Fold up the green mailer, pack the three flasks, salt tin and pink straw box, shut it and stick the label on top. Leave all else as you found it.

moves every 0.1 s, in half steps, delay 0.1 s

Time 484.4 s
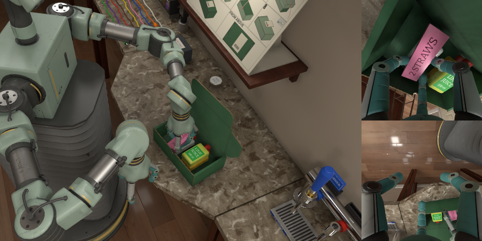C551 R481737376500600500510500600087t500448647i545526647m456526647e435691326 L517761434505600498595495530046t500530646i531481646m476488645e495702504

Lt500499500i497502500m501499500
Lt500501500i501500500m499500500
Lt500502500i502499500m498499500
Lt500503500i502499500m497498500
Lt500504500i503498500m496497500
Lt500507500i504498500m494495501
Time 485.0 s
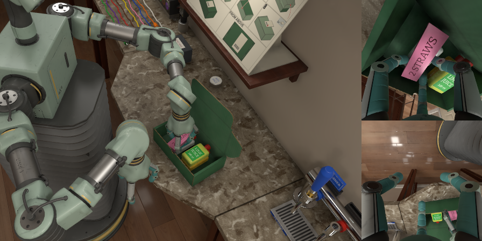C551 R481737376500600500510500600087t500448647i545526647m456526647e435691326 L517761434505600498595495530052t500533646i533480647m473487645e495702504

Lt500506500i503499500m494495501
Li500501500m495495501
Li498502500m497497501
L497494503m498498501
L499472504
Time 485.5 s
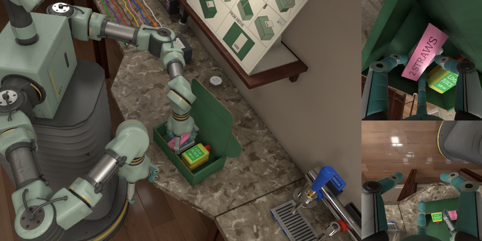C551 R481737376500600500510500600087t500448647i545526647m456526647e435691326 L517761434506600498595495530063t500539646i535480647m467481646e495702504

L496446505500498500500
L478430520501490498500
L451428542503480497500e506466536
L426438566504470495500
L412452583504464495500
